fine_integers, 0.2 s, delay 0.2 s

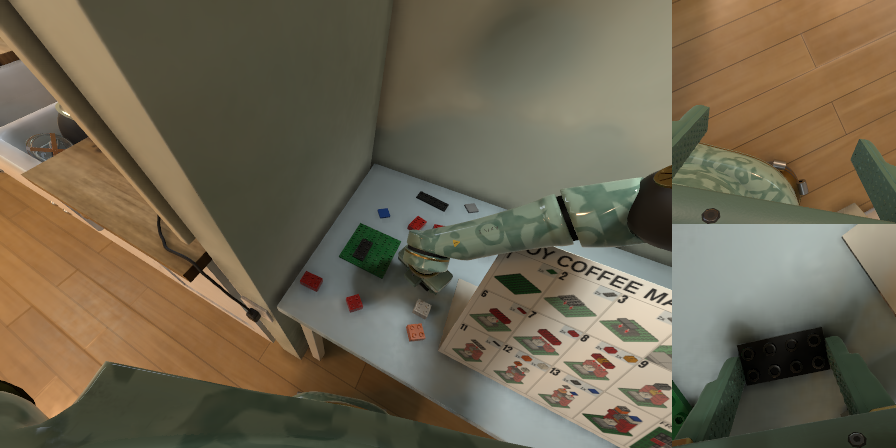R 449 -153 755, 22 -20 -96, -68 -74 0, 63. L -59 315 513, -20 30 -93, 84 55 0, 110. Base. Camera 140 12 1360, 58 10 -81, 16 -99 0
44896,-15277,75489,27982,-10888,4242,6281,-5883,31468,51258,-13336,-24661,-2501,11000,0,0,0

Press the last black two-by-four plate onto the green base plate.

45252,-14326,78317,27300,-12120,4166,5501,-5870,31468,51256,-13336,-24661,-2501,11000,5,2,2
